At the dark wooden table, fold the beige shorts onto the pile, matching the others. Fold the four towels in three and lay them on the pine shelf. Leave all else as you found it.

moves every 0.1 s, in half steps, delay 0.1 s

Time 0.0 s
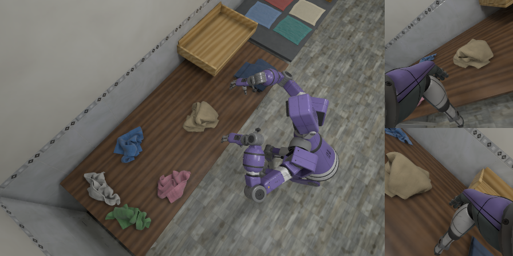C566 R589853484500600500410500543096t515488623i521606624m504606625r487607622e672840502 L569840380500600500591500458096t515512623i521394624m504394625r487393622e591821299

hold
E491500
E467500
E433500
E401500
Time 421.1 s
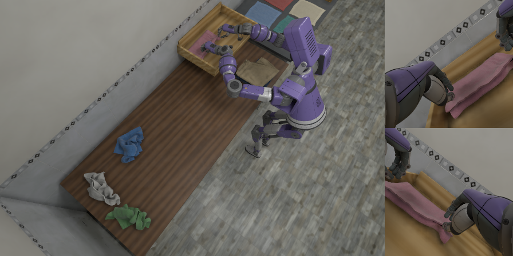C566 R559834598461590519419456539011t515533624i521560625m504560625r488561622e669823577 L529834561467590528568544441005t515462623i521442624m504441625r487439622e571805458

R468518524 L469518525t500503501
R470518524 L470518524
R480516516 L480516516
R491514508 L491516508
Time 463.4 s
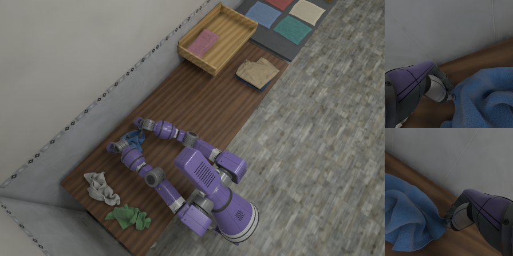C566 R412882422496600503421495561000t515538625i520554626m504552626r488547622e503858391 L374883380504600499596496473001t516463626i523448626m505447626r487453621e451834322

R504488499502482503500 L500482500
hold
hold
R500500500
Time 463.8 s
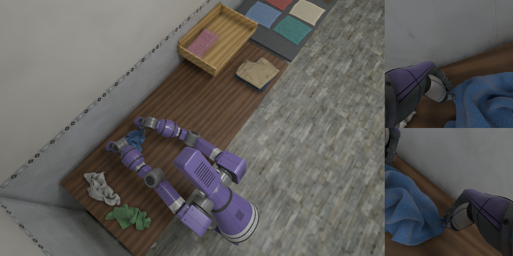C566 R412880422494600503416493554000t515538625i520554626m504552626r488547622e505859393 L374881380504600499596496473001t516463626i523448626m505447626r487453621e450834321

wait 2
R502496499 L497494502501504502500e471536472
R504492499501498502500 L500488497502510503500e441572439
R504488499 L505490484502510506500e441576429
R504488499501498502500 L510492483502510506500
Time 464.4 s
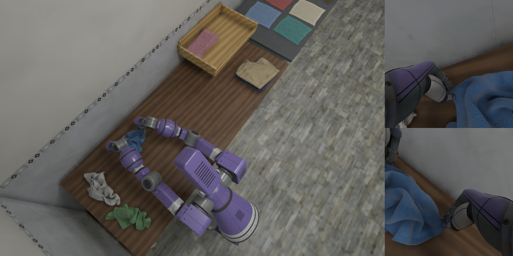C566 R413879422493600504416492554000t515539625i520554626m504552626r488547622e505859393 L374879380502600500595498470001t516463626i523448626m505447626r487453621e444842315

R506486501 L508488487502512506500
R507484500502498503500 L508482484503516508500
R509476498504496505500 L509476476506522511500
R510472497504496505500 L511470472507526512500
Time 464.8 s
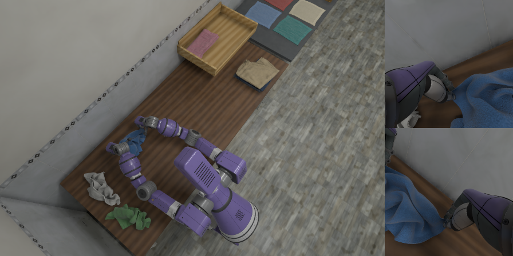C566 R414875421491599505415490552000t515539625i520555626m504552626r488547622e507860395 L376876376495600502591505459001t517463626i523447626m505447626r487453621e435853300

R513470498502496503500 L511470472507526512500
R509480498501496502500 L507480482503516508500
hold
hold
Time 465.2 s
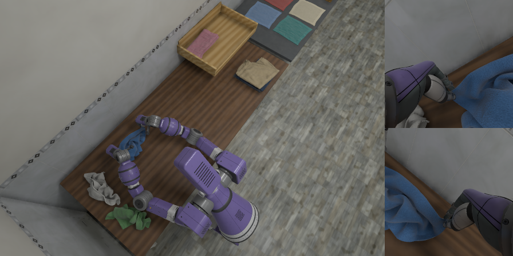C566 R416870421489599507414487550000t515539625i520555626m504552626r488547622e509860396 L377871371488599507584514447001t517463626i523447626m505447626r487453621e432857292

hold
R500500500
hold
hold
hold
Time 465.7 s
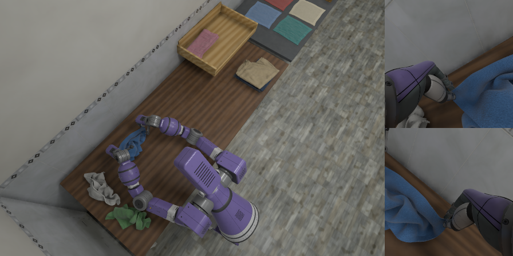C566 R416870421489599507414487549000t515539625i520555626m504552626r488547622e509860396 L377871371489599507584513447001t517463626i523447626m505447626r487453621e432857292

R509476496503500508500 L510476493505506506500
R520452490507500512500 L518452487508512511500
R525442486508498514500e523500520 L520442483511514512500
R523444488507498512500 L521444484510514510500
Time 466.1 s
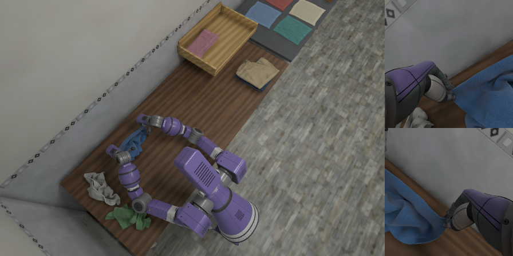C566 R419863420482598510415480549000t515539625i520555627m504552626r488547622e511861398 L380864370484598512579520443001t517463625i523447626m505447626r487453621e431857289

R522444489507498512500 L518444484508514511500
R522444489507498512500 L518446484510514513500
R522446489507498512500 L518444484511514512500
R520444487508498514500 L519444486510514510500
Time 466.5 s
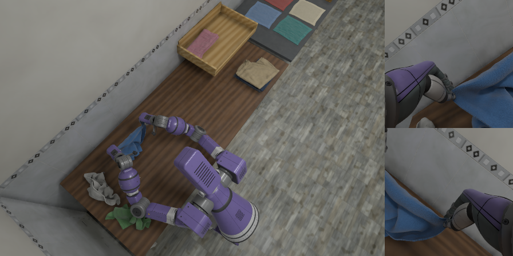C566 R424849417471594516417467545000t515539625i520555627m504552626r488547622e515860402 L384850366476594523569533436001t517463625i523447626m505447626r487453621e429857281

R522446489508498514500 L519446486510514510500
R520448490507498512500 L519448486510514510500
R512468493 L510468490505508506500
R503488498500500503500
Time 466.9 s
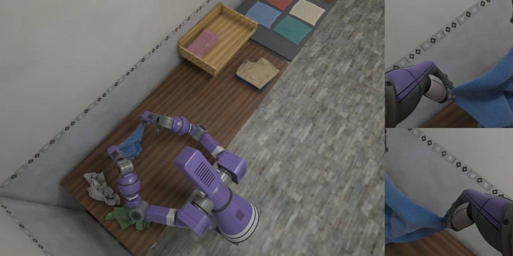C566 R427839415463591520420458543000t515539625i520555627m504552626r488547622e517859403 L387840364472591531561542433000t517463625i524447626m505447626r487453621e428856278

hold
R500502500500500500500
hold
hold
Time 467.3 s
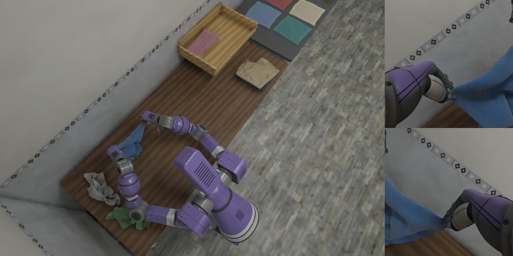C566 R427839415463591520420458543000t515539625i520555627m504552626r488547622e517859404 L387840364472591531561542433000t517463625i524447626m505447626r487453621e428855277

L500500500
hold
hold
R500492500 L500492500
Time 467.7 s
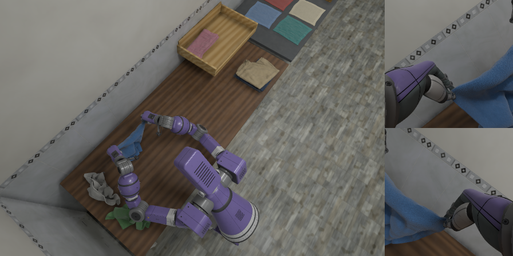C566 R427839415463591520420458543000t515539625i520555627m504552626r488547622e517859404 L387840364472591531561542433000t517463625i524447626m505447626r487453621e428855277

R500482500e498486494 L502482499501500502500e504486502
R502470499e498476487 L502468499e508478504
R502458499501500502500e498466487 L502458499e512468509
R500450500e495458486 L502454499e511462512
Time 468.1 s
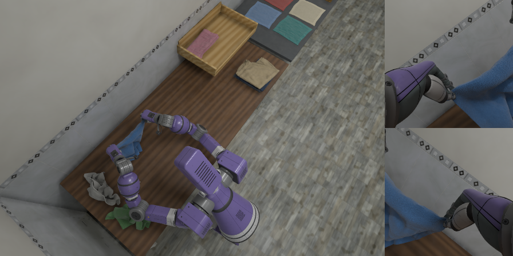C566 R427834415463591520420458543000t515539625i520555627m504552626r488547622e516856402 L388834364471590532561543433000t517463625i524447626m505447626r487453621e429852278

R500448500e495454486 L500448500e508456511
R500452500e496456488 L500450500e507456510
R500456500e497458490 L500454500e508460507
R500462500e501462492 L500464500e508466504
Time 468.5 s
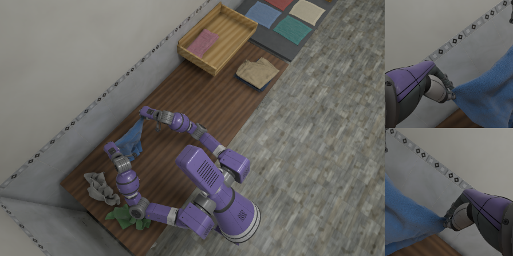C566 R427822415462590520420457543000t515539625i520555627m504552626r488547622e515846399 L388823363472591531561542433000t517463625i524447626m505447626r487453621e431843280

R500462500e501462492 L500464500e507464502
R500458500e498460491 L498458501e508460504
R500458500e498460491 L500458500e506460505
R500458500e500460493 L500458500e506462505
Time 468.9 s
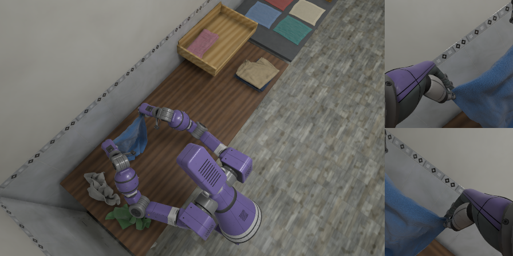C566 R427812415462590520420457543000t515539625i520555627m504552626r488547622e515835397 L388813363472591531561542433000t517463625i524447626m505447626r487453621e433832282

R500464500e501462494 L500462500e507466502
R500460500e500462493 L500460500e508464504
R500460500e498462491 L500462500e507464502
R500464500e500464493 L500464500e507464502
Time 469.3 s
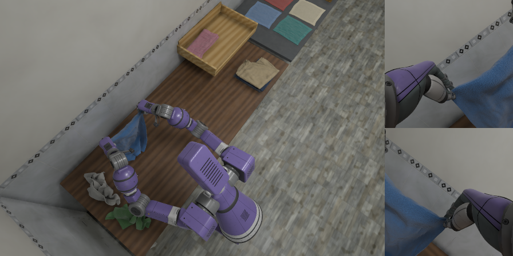C566 R428803415462590520420457543000t515539625i520555627m504552626r488547622e515826395 L388804363472591531561542433000t517463625i524447626m505447626r487453621e434824283

R500466500e501464492 L500466500e508466504
R500464500e500462490 L500464500e510464503
R500468500e502464489 L498470501e510466503
R498480501e504474489 L498480501e511474502
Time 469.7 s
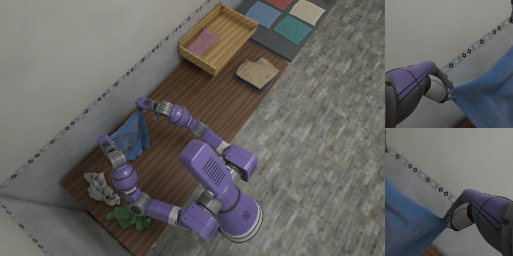C566 R427796415462590520420457543000t515539625i520555627m504552626r488547622e515818393 L388796364472591531561542433000t517463625i524447626m505447626r487453621e436816284

Re501488492 Le508490504
R498504501499500498500 L498502501
hold
L500496500500500500500
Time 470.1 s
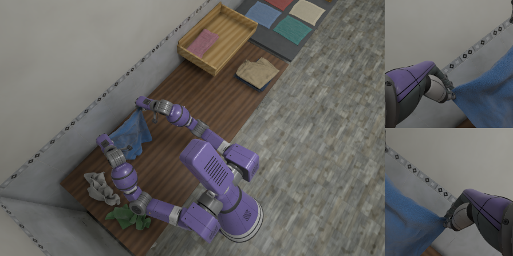C566 R427796415463591519420458543000t515539625i520555627m504552626r488547622e515817392 L387796364472591531561542433000t517463625i524447626m505447626r487453621e437815284

hold
hold
hold
hold
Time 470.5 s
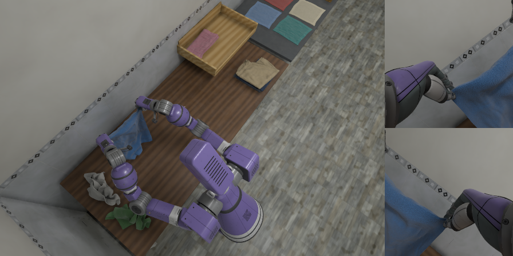C566 R427795415463591519420458543000t515539625i520555627m504552626r488547622e515817392 L387796364472591531561542433000t517463625i524447626m505447626r487453621e437815284

hold
hold
hold
hold
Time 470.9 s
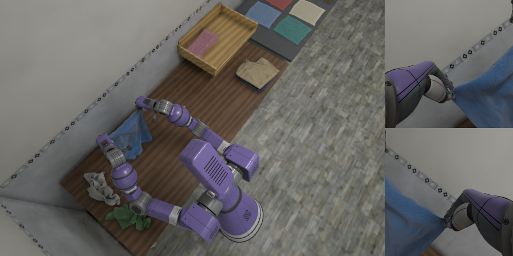C566 R427795415463591519420458543000t515539625i520555627m504552626r488547622e515817392 L387796364472591531561542433000t517463625i524447626m505447626r487453621e437815284

hold
hold
hold
hold
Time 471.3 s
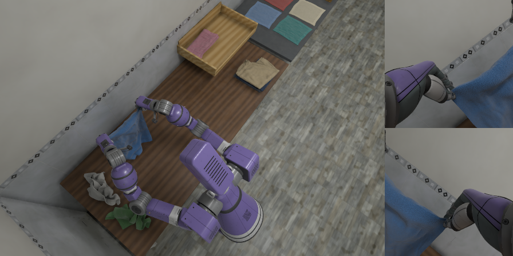C566 R427795415463591519420458543000t515539625i520555627m504552626r488547622e515817392 L387796364472591531561542433000t517463625i524447626m505447626r487453621e437815284

R501478504504498509500e507496510 L500478503508502507500
R500458510509496518500e514496515 L500458507514504512500
R502452513510496520500 L500450510518504514500
R502452513510496520500 L498450511519504516500
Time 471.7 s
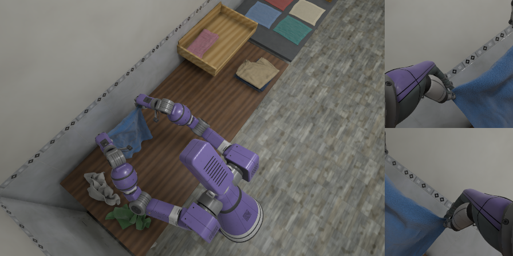C566 R427790416455586522423450540000t515539625i520555627m504552626r488547622e517816394 L387790365467587538557550435000t517462625i524447626m505447626r487453621e437815284

R501452512511494522500 L497452510518506517500t502465483
R500454513511494522500 L497452510516506515500
R500454513511496522500 L498452511518504514500
R501458512509496518500 L499456508518504514500
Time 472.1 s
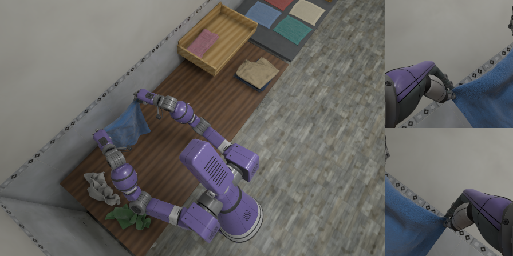C566 R426779420441576527431435532000t515539625i520555627m504552626r488547622e518816395 L386779368460576550548564441000t517462625i524446626m505447626r487453621e437814285

R500474507506498511500 L499472506
hold
R499498498501500502500 L500500500501500502500
R500500500
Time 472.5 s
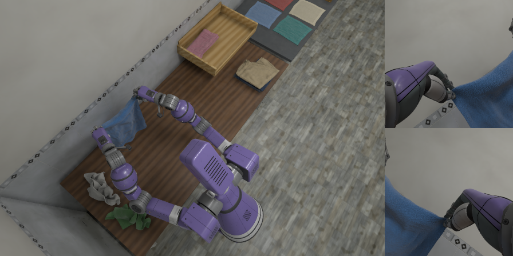C566 R426774421436571529435429529000t515539625i520555627m504552626r488547622e519816396 L386774369457571555544570444000t517462625i524446626m505447626r487453621e437814285

hold
hold
hold
hold
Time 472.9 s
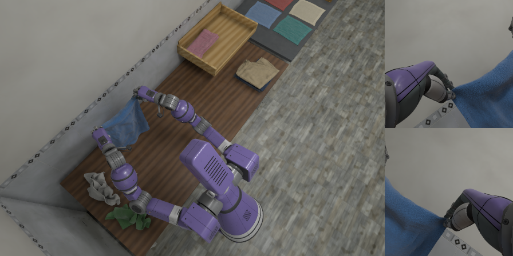C566 R426774421435570529436429528000t515539625i520555627m504552626r488547622e519816396 L386774369456571556544571444000t517462625i524446626m505447626r487453621e438814285

B499500500
B493501500
B482502499
B468504498
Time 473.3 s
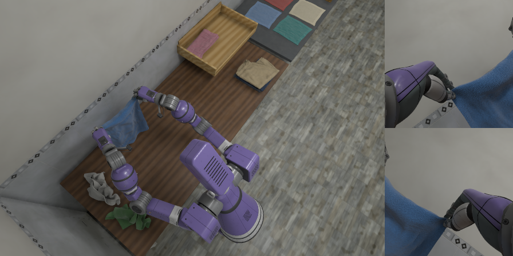C566 R427774420436571529435429529000t515539625i520555627m504552626r488547622e520816395 L387775368457571555544570444000t517462625i524446626m505447626r487453621e438814284

B456505498
B447506498
B442506498
B440507497
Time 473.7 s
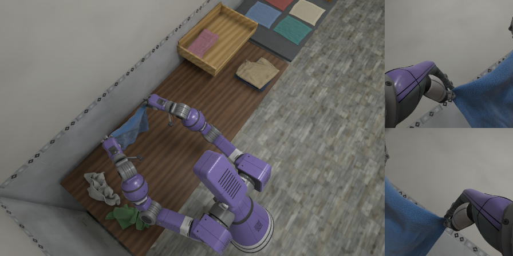C566 R446774404436571530436429529000t515539625i520555627m504552626r488547622e539816379 L405774353457571556543571444000t518462625i524446626m505447626r487453621e456814268

B440507497
B444506498
B452505498
B462504498
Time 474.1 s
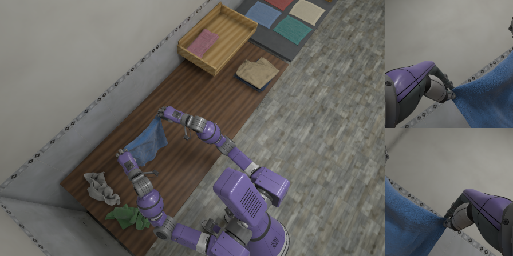C566 R464773388436570530436429529000t515539625i520555627m504552626r488547622e553816365 L423773337457570556543571444000t518462625i524446626m505447626r487453621e470814255

B473503499
B485502500
hold
hold
